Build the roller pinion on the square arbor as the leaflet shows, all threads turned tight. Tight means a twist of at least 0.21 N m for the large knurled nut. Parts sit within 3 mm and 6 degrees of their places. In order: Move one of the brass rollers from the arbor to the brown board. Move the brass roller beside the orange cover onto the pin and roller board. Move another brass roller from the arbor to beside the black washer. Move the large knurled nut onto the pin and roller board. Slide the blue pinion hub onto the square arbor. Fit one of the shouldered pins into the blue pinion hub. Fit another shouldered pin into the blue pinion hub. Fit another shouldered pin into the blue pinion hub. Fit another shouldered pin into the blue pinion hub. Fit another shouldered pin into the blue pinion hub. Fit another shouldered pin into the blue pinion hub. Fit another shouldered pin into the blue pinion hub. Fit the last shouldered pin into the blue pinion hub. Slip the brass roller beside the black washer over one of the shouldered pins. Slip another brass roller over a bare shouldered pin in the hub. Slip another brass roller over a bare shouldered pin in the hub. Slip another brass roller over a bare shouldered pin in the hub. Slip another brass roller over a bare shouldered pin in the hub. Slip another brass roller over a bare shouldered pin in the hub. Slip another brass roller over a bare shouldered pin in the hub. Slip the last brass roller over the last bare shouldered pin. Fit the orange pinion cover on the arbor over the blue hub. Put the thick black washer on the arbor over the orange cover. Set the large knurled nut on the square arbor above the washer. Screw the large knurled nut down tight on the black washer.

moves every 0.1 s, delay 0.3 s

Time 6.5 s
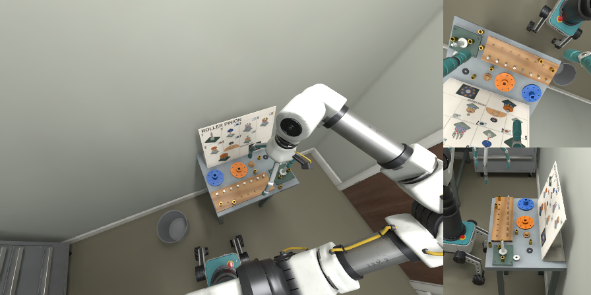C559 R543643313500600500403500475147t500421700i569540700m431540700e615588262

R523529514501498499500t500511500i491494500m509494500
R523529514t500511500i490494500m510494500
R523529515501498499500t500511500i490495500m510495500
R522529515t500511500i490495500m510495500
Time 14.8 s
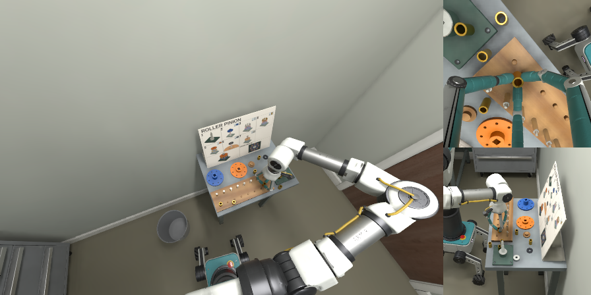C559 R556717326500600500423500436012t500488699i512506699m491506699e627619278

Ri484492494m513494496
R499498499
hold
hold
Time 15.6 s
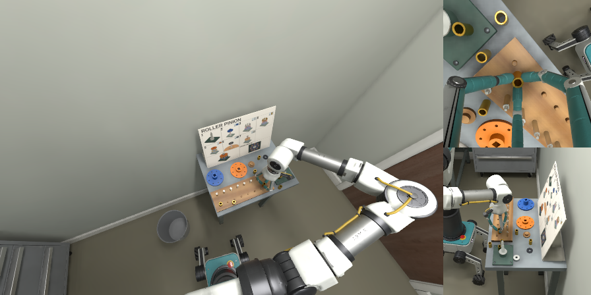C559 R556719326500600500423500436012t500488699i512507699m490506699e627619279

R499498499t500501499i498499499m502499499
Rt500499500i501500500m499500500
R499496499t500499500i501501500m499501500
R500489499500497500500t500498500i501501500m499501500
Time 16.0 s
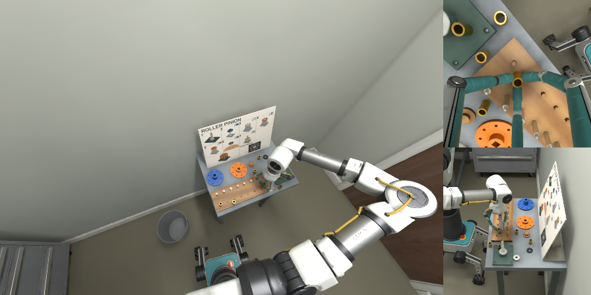C559 R556719326500600500423500436013t500488699i512507699m490506699e627619279

R502482500500492500500t500498500i502501500m498501500
R510479504500481500500t500496500i503501500m497502500
R518480508500471500500m496502500
R523485510500463500500
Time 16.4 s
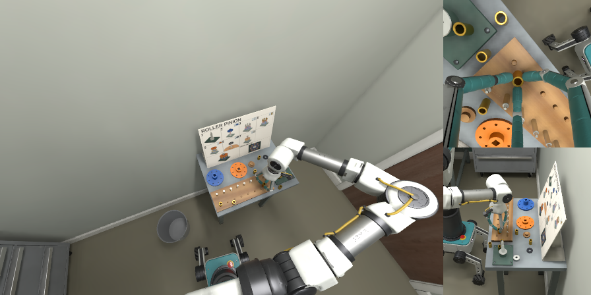C559 R557716326500600500425500434018t500485699i514508700m488507699e627618278

R525490511500460500500t500499501i501501500m498501500
R525494510500458500500t500499501
R525496511501458500500
R525497511501458500500
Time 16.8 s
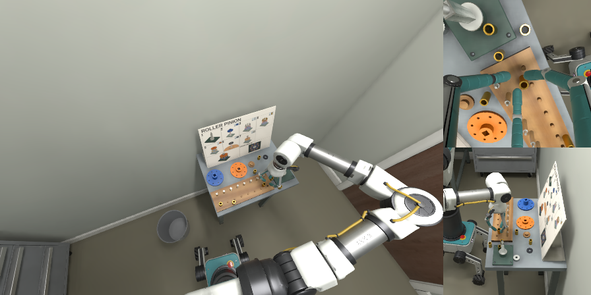C559 R563711329499600500453500412024t500482699i517509700m484509699e631623274

R525498511501458499500e510522492
R526499512500458499500e509523494
R527501512500459499500e508521494
R524505510500466500500
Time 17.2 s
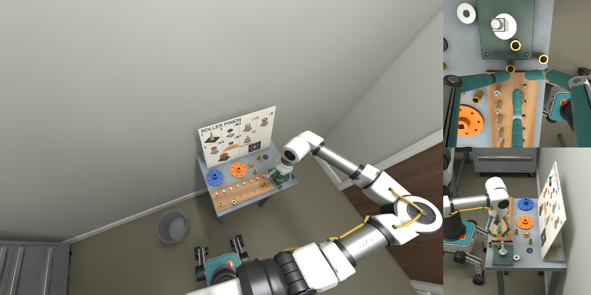C559 R571710333499600500497500400026t500481700i517510700m484510699e635629271

R519508507500474500500
R511507504
R505504501501493499500
hold
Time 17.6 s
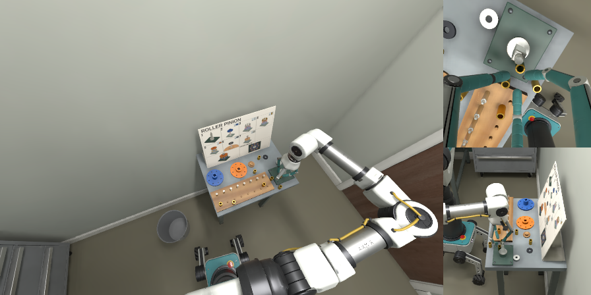C559 R579712337499600500537500407026t500481700i517510700m484510699e637635269

hold
R499499499
R499499499500500500500
R499502499
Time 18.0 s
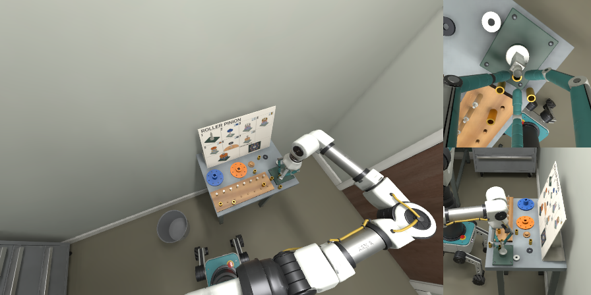C559 R581713338500600500543500410026t500481700i517510700m484510699e637637269

R499508499
R499514499
R499517499
R499514499
hold
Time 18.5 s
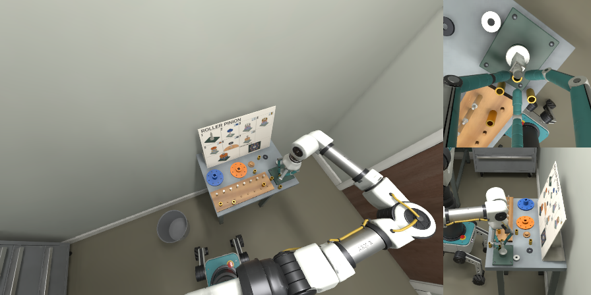C559 R580716338500600500543500410026t500481700i517510700m484510699e637637269

R499503498
hold
hold
R499499499
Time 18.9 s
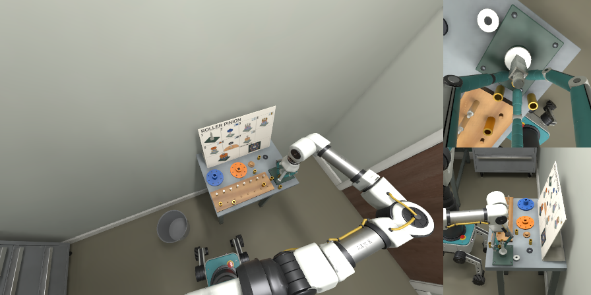C559 R580719338500600500543500410026t500481700i517510700m484510699e637637269

R498498499
R491493501500499500500
R482486502500498500500
R467480506500495500500
R452477508500492500500
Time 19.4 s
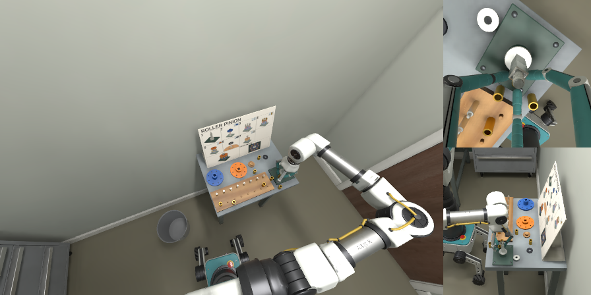C559 R580719338500600500543500410026t500481700i517510700m484510699e637637269

R440476510500490500500
R434479511500489500500e458457540
R434487510500489500500e457468541
R439498509500490501500
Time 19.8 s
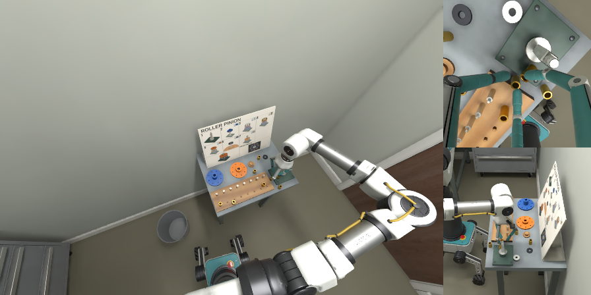C559 R567713340500600500549500413026t500481700i517510700m484510699e628623278

R455511506500492501500
R473519503
R488516501
R496509500501499501500
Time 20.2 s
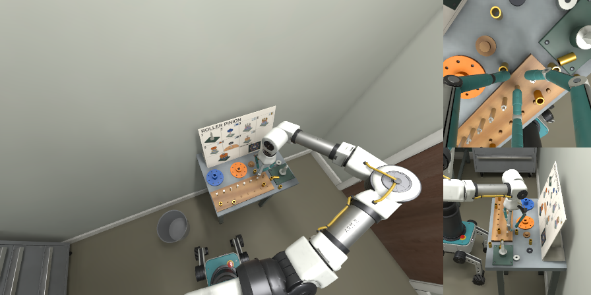C559 R548711344501600499559499419026t500481700i517510700m484510699e615613291

R499502499
hold
hold
hold
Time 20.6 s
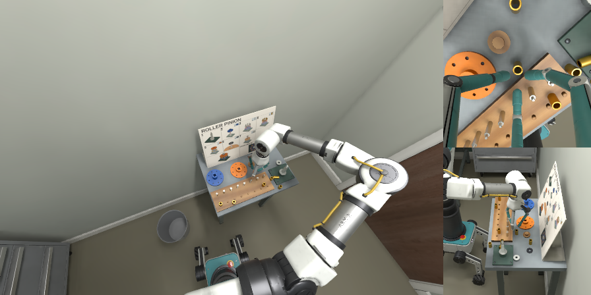C559 R545716344500600500560500420026t500481700i517510700m484510699e613613294

hold
R502505503
R504511506
R504516507
R503517505
R501512502
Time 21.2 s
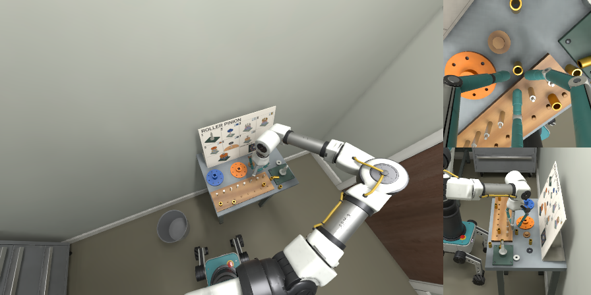C559 R546717345500600500560500420026t500481700i517510700m484510699e613614294

hold
hold
hold
hold
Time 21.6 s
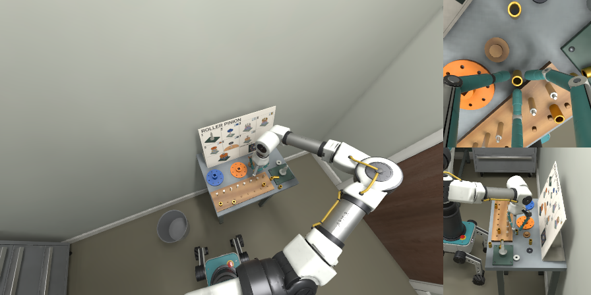C559 R547722346500600500560500420026t500481700i517510700m484510699e612615295

hold
hold
R500499499
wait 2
Rt500505500i495497500m504498500
hold
Rt500505500i495497500m504498500
Rt500505500i495497500m504497500
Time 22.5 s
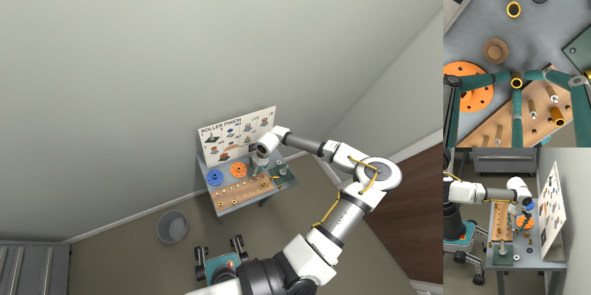C559 R547722347500600500560500420023t500482700i516509700m484509699e612616295

Rt500506500i495497500m504497500
Rt500503499i497498499m502498499
Rt500506497i492495496m508496497
Rt500510495i486492493m513493494
R499494499t500511496i485491494m514492494
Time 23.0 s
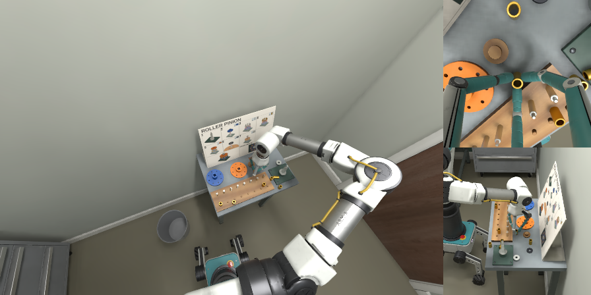C559 R547722347500600500560500420014t500488701i512507701m488507700e612616295

R499485499
R500471499m513493495
R501458498i486491494
R505449492m513494495e512493482
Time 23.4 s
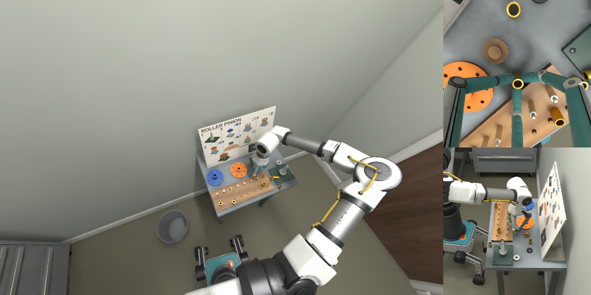C559 R547722346500600500560500420012t500489699i511506700m489506699e612615295

R512447484
R522457473
R532473463
R538493457
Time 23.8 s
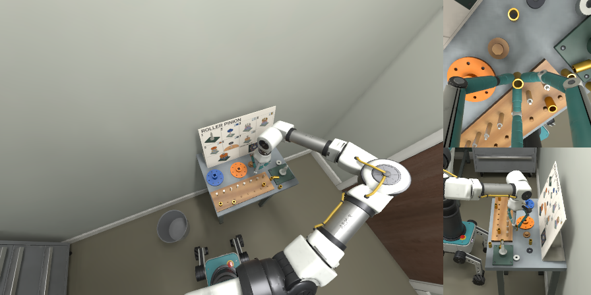C559 R548709346500600500560500420012t500489699i511506700m489507699e616612289

R540510456
R534525461
R525537469
R516540479
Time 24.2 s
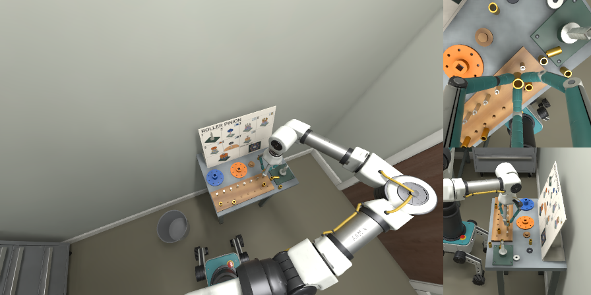C559 R558701335499600501560501420012t500489699i511506700m489507699e629620276

R508536488
R503525494e505518498
R500513497e502510500
Re502506499
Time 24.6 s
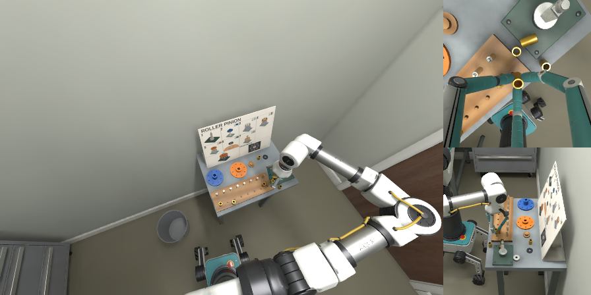C559 R566712325499600500560501420012t500489699i511506700m489507699e636634270

Rt500509497m514494495
hold
hold
R499499499
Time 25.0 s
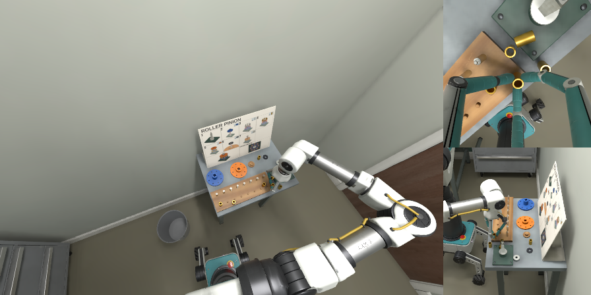C559 R567717324500600500560500420012t500489699i511506700m489507699e637635270

R499501499
R499504499
R499506499i485492493
R499505499
